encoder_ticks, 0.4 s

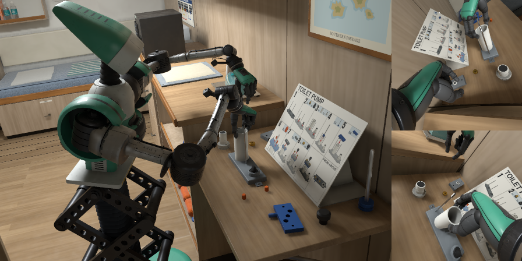R joints 77 12 -67 96 59 -73 21, 474 140 940, -4 3 -100, 57 82 1, 46, tips 15 15 124, 24 76 125, 6 75 125, -10 42 56, -22 42 51. L joints 92 84 -77 96 114 -68 -42, 493 379 974, -1 -1 -100, -64 77 0, 11, tips 15 -28 124, 15 -66 126, 6 -44 74, -10 -40 66, -22 -39 60. Torso joints 218. Base. Camera 492 -1128 1550, -13 90 -42, 99 10 -10
2924,2190,1288,3138,2719,1217,2286,46,15,15,124,24,76,125,6,75,125,-10,42,56,-22,42,51,3094,3004,1173,3141,3346,1277,1573,11,15,-28,124,15,-66,126,6,-44,74,-10,-40,66,-22,-39,60,218,0,0,2048

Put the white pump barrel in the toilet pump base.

2918,2191,1284,3139,2714,1222,2286,31,17,36,121,23,65,123,6,66,123,-10,42,56,-22,42,51,3094,3003,1173,3140,3346,1277,1572,12,15,-28,124,16,-65,126,6,-44,74,-10,-40,65,-21,-39,60,218,0,0,2048
